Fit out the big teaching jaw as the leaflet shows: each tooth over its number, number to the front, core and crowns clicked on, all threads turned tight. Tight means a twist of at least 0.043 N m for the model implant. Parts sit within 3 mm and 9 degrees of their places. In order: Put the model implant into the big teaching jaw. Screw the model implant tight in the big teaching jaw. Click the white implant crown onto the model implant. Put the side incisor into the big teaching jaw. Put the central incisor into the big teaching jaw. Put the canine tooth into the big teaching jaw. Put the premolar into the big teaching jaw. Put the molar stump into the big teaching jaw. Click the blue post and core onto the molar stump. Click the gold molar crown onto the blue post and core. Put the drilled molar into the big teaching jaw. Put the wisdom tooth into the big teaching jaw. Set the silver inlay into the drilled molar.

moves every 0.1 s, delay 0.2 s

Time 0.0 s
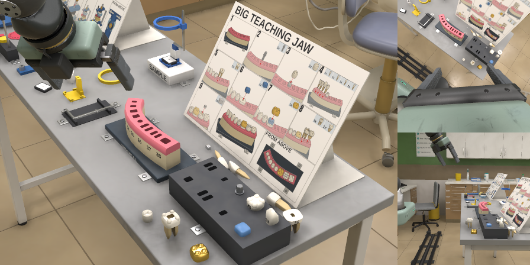C534 R459614455525585546595487474110e356549429

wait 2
R502501500499498499500
R504501501498495498500
R507502501496492497500
R509503502495489496500
R512505503494485495500
R515506503492482494500
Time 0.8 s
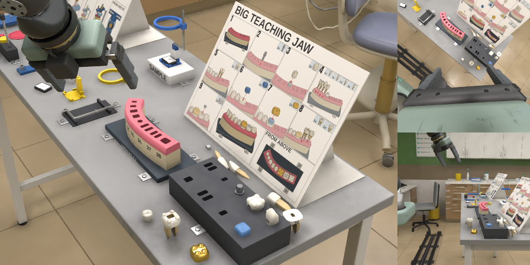C534 R461615455524586545597483481110e358549429

R517507503491479493500
R519508504491476492500
R521510505490473492500
R523512506490471491500
R524513507490469491500
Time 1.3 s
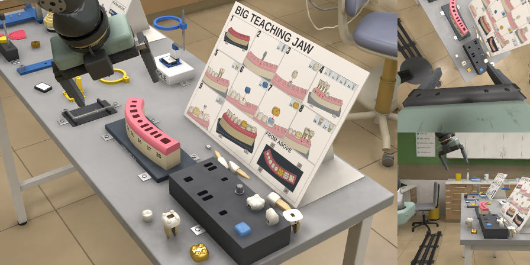C534 R469618457519589540594471520110e369550431

R525515508489466491500
R526517509489464491500
R527519510489462491500
R527521510489461492500
R527523512490461492500e535515512
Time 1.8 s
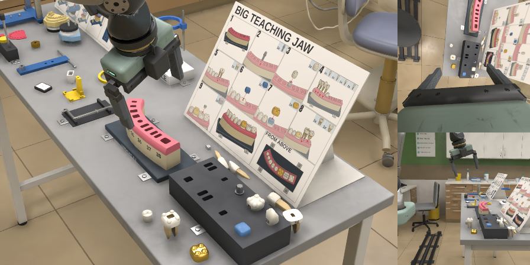C534 R483626461512594532557467575110e387553434

R526524512491460493500e533517513
R524525512491459494500e533519512
R524526512492460494500e532520511
R523527513492461495500e530521512
R521527513493461496500e528522512
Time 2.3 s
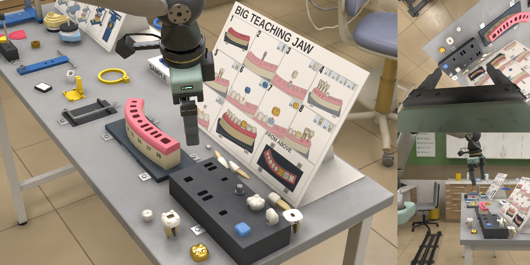C534 R497639468505598520484481597110e407563441

R520527513494462496500e526522512
R518526512494464497500e523522512
R516526511494467498500e521522511
R515525511495469498500e519521510
R512523510496472499500e516519509
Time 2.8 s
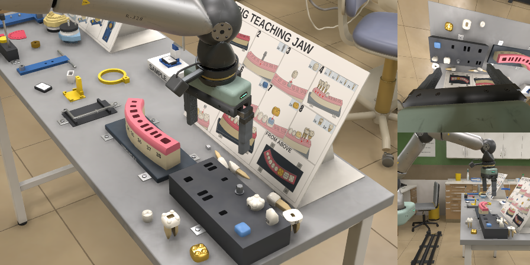C534 R508653475502599510422495562110e422575447

R510521509497474499500e514518509
R509519507497477499500
R507517506497481500500
R506514506498485500500
R505511505499488500500
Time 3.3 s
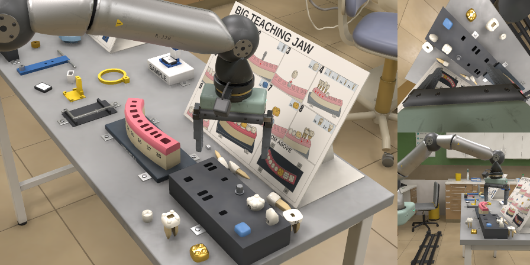C534 R515666480500600503401500514110e431586453

R503507503499491500500
R502504501499495500500
hold
hold
hold
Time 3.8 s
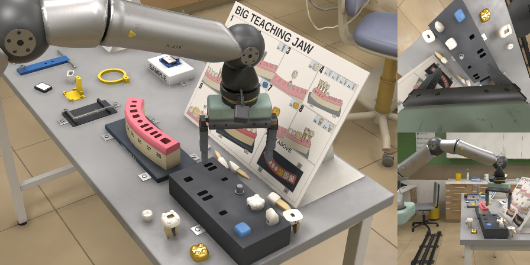C534 R517671482499600500400499493110e434591454

R501505498501499499460
R503512495501499499460
R504521493501499500460
R504528493502498499460
R503528495502498499460
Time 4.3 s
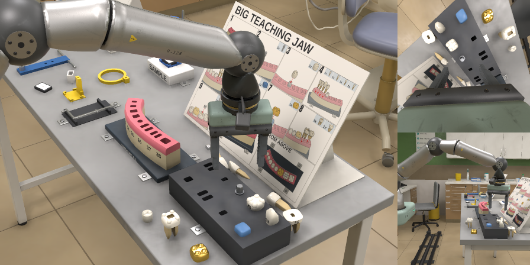C534 R518674481500600501400500492070e435591453

R501523499501500500485
R500517500500500500500
R500511500
hold
R500501500
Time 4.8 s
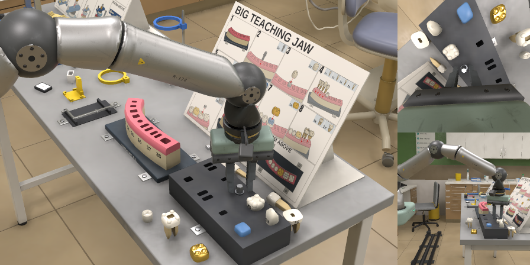C534 R519687479501600503401501490025e438596452

R500499500500500500475
hold
hold
hold
hold
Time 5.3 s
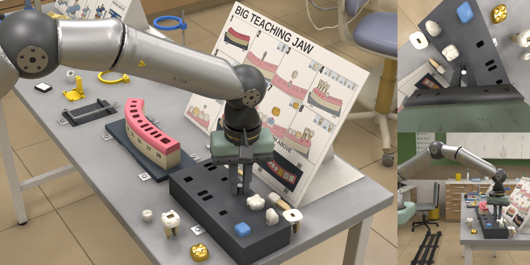C534 R519688479501600503401501490012e438596452

hold
R500494500
R500486500
R500478500
R499474501e493490503
R494475506500497500500
R488478514500493500500
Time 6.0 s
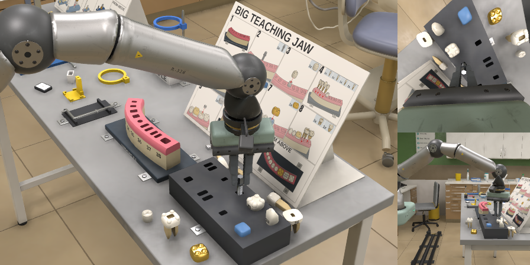C534 R519681479501600503401501490012e437594452

R479482524499488500500
R470486532499483500500
R466489536499481500500
R467492536500482500500
R467494537500482500500
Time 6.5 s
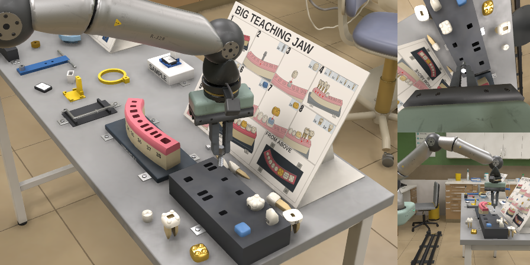C534 R508670491501600502405501469011e429585455

R467496536499481501500
R467497536499481501500
R467498537500481500500
R466500536500481500500
R467502536500481500500
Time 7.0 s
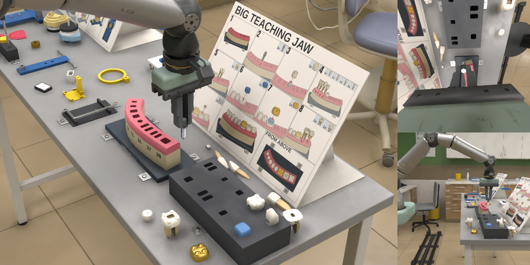C534 R489668511500600501422500438011e421578461

R468504536500482500500
R469506534499483500500
R474507528500486500500
R481507521500489500500
R487505513500493500500
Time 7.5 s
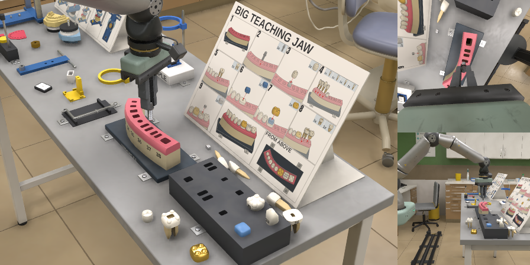C534 R471670530500600500448500415011e415576467

R493503508500496500500
R497501503500498500500
R499500501
hold
R500500500
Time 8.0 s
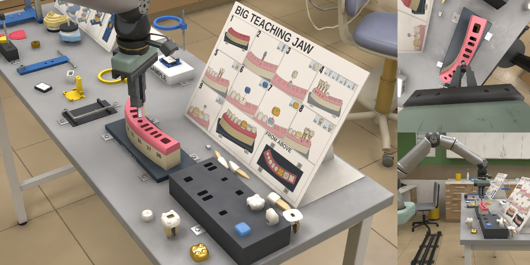C534 R466672535500600500456500410011e414577470

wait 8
R500504501
R500508503
R500511502500501501500
R500513501
R500514500
R500514500
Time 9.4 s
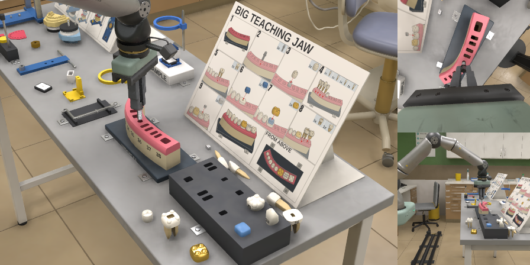C534 R466675536500600500456500410011e414579471

R500510500
R500507500
hold
hold
R500502500500521500500
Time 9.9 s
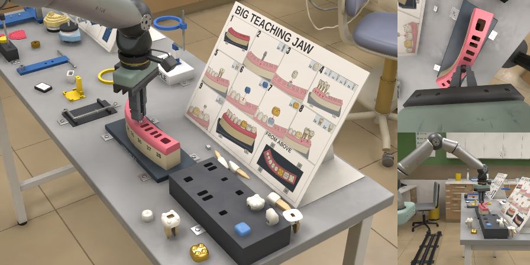C534 R466681535499600500455500411011e416581473

R500502500500542500500
R500502500500549500500
R500502500500550500500
R499502499500551500500
R499502499499551500500
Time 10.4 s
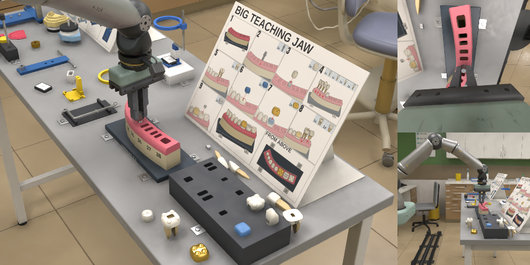C534 R466681536500600501418500442011e413580475

R499502499499551501500
R498501499500551501500e488501514
R498501499499550501500
R497501499499550501500
R497501499500550501500
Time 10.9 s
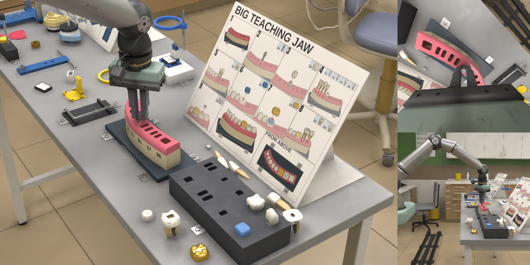C534 R467681536500600501406500534011e407580481

R496501499500551501500
R496501500500551501500
R496501500500551502500
R496501501500550502500
R496501501500550501500
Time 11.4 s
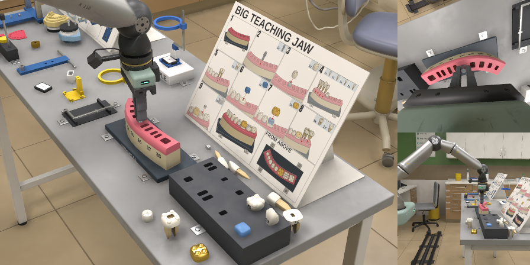C534 R467681535501600501473500596011e402581487

R496501502500551501500
R496501502500551501500
R496501503500550501500
R496501503500550501500
R496501503501550501500
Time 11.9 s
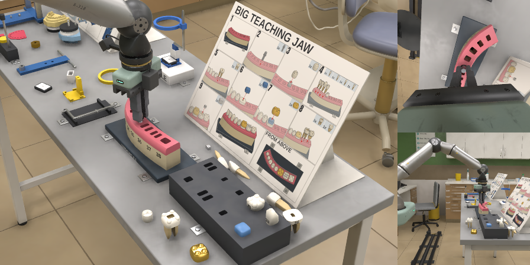C534 R467681535501600500563500578011e397583493

R497501504501547501500e489507513
R497500504500529501500
R498500504501510500500
hold
hold
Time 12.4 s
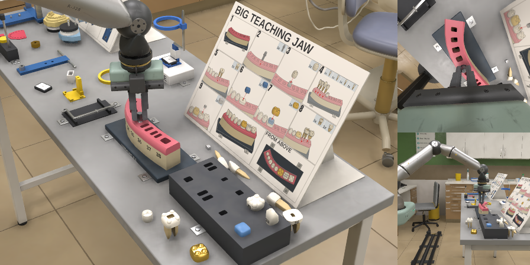C534 R466681535500600499600500508011e392586499

R498500504501500501510
hold
hold
R500500500
R500500500500496500500
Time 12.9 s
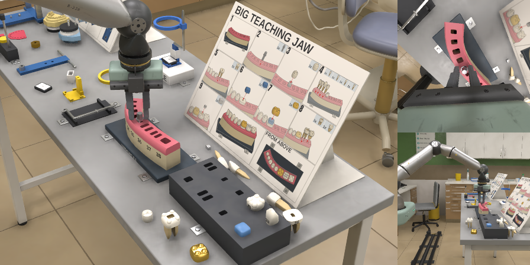C534 R466681536499600500600501506021e392586499

R500500500500479500500
R500500500500460500500
R500500499500452500500
R500500500501450500500
R500500500501450500500
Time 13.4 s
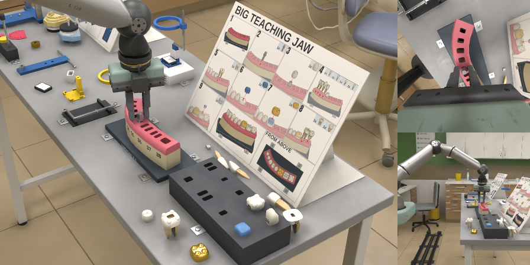C534 R466681536499600500593501537021e394585497

R500500500500450500500
R500500500500450500500
R500500500500450500500
R500500500501451500500
R500500500501451500500
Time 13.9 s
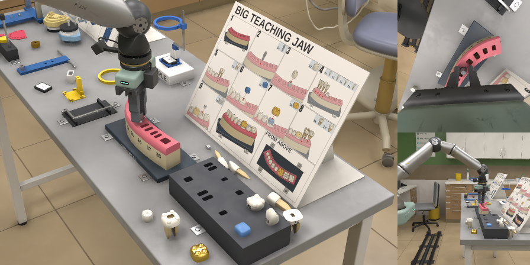C534 R466681536499600500523500597021e399582490

R500500500500450500500
R500500500500450500500
R500500500500451500500e507499492
R500500500500451500500
R500500501500450500500
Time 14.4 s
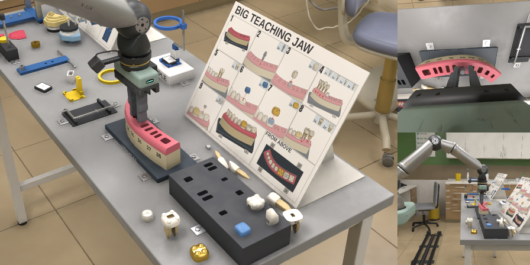C534 R466681536499600500434499576021e405580484

R501500500501450500500
R500500500501450500500
R499500500500450500500
R500500500500450500500
R500500500500450500500
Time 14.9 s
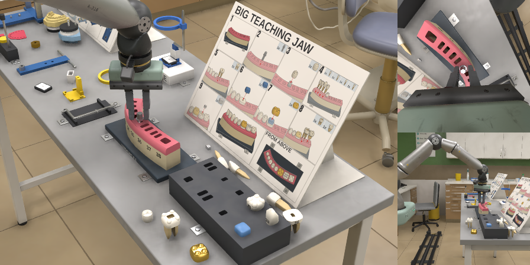C534 R466681536499600500400499491021e410580479

R500500500501451500500
R500500500501454500500
R500500500500471500500
hold
R500500500500499500500
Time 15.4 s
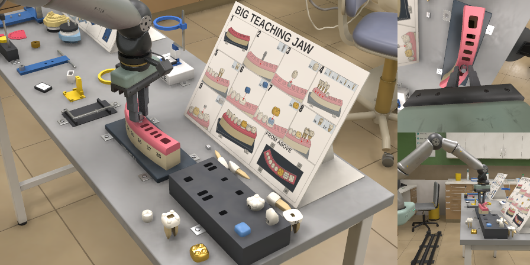C534 R466681536499600500448500414021e416581473

hold
R500500500500500500479
R500500500
hold
hold
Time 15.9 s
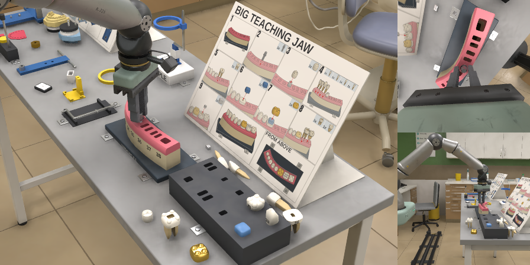C534 R466681536499600500456500410019e416581473

R500500500500512500500
R500500500500532500500
R500500500500545500500
R500500500500549500500
R500500499500550500500
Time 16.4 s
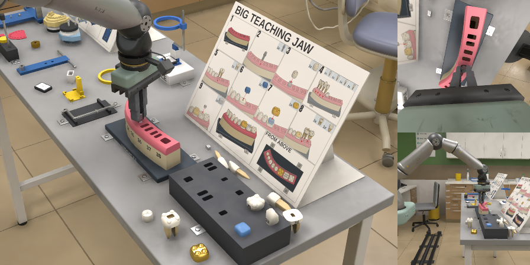C534 R466681536499600500437500422011e415580474

R499500499499550500500
R499500499499550500500e487500514
R498500499499550501500
R498500499499550501500
R497500499499550501500
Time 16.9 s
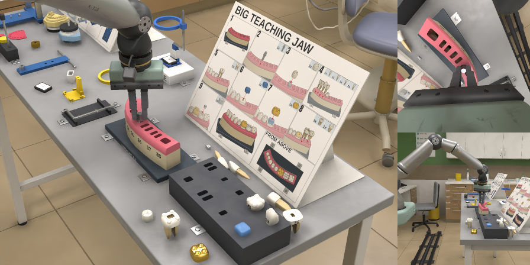C534 R466681536500600501400500506011e409580480

R497500499499550501500
R496500499499550501500
R496500499500550501500
R496500500500550501500
R496500500500550501500
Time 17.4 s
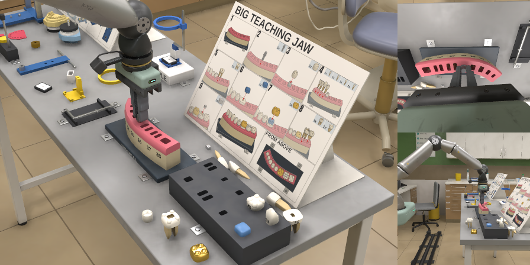C534 R467681536501600501447500585011e404580485

R495500501500550502500
R495500501500550502500
R495499502500550501500
R496499502500550501500e488506514
R496499503501549501500
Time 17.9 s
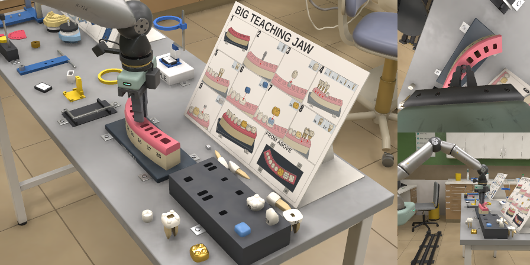C534 R467681535501600500539500592011e399582491

R496499503501549501500
R497499504501550501500
R497499504500539501500
R497499504501518501500
R498499504501504500500
